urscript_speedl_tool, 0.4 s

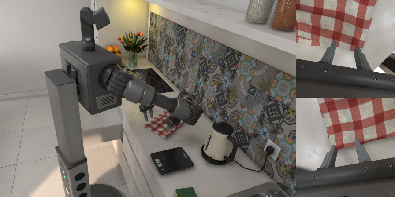R 196 914 1186, -19 97 16, 64 -1 76, 45. L 61 918 1312, 25 95 -20, -65 1 -76, 45. Base. Camera 1323, 3 50 87, 100 -6 0

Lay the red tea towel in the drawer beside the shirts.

speedl(in_tool([-0.013, -0.028, 0.003, -0.01, -0.02, 0.03]), a=5) # right
rq_move(150) # right
speedl(in_tool([-0.006, 0.025, 0.008, -0.01, -0.06, 0.00]), a=5) # left
rq_move(150) # left
set_base([0.000, 0.000, 0.000])
